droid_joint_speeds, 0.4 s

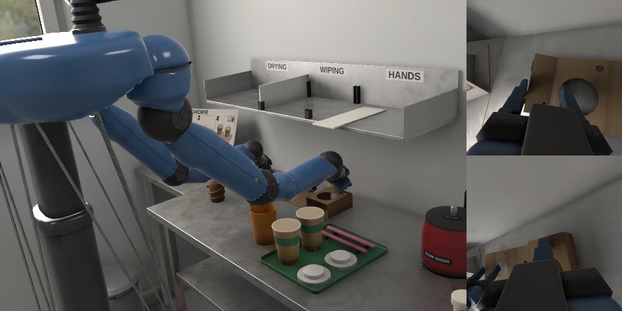R joints -8 39 51 25 -49 9, 787 -44 70, 62 40 -68, 1 -86 -50, 0. L joints -1 30 64 -28 -62 0, 732 297 38, 53 40 -75, 2 -89 -46, 65. Torso joints 629. Base. Camera -349 -1077 724, 54 78 -31, 80 -59 -10

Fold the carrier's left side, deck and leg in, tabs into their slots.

[0.00, 0.00, -0.01, 0.00, 0.00, 0.00, 1.00, -0.22, 0.05, -0.28, -0.80, 0.01, 0.31, 0.40, 0.000, 0.000, 0.000, 0.000]
